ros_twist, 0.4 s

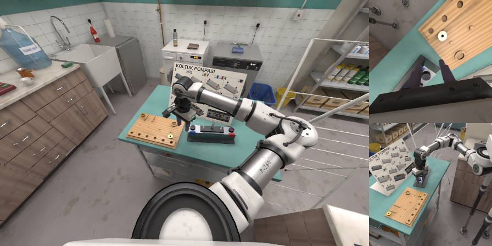R 650 16 982, 0 0 -100, 65 76 0, 43. Camera 248 2 1462, 66 1 -75, 2 -100 0

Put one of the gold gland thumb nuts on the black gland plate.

twist: {linear: {x: -0.013, y: 0.143, z: -0.096}, angular: {x: 0.01, y: 0.00, z: 0.86}}
gripper: {position: 0.043}
